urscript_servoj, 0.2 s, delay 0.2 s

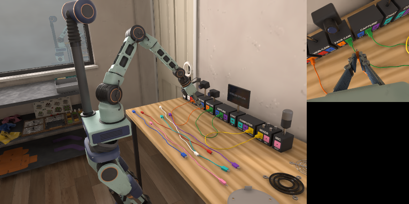R joints -26 34 -26 110 22 10 -1, 626 13 96, 49 -11 -86, -21 -98 0, 12. Torso joints 388. Base. Camera -215 -1141 685, 37 85 -36, 90 -42 -6
servoj([-0.4562, 0.5953, -0.4498, 1.9249, 0.3873, 0.1770, -0.0103])
rq_move(233)
set_torso([0.388])
set_base([0.000, 0.000, 0.0000])

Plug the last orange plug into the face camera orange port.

servoj([-0.2802, 0.6912, -0.2193, 1.7779, 0.3561, 0.1654, -0.1663])
rq_move(255)
set_base([0.000, 0.000, -0.0002])
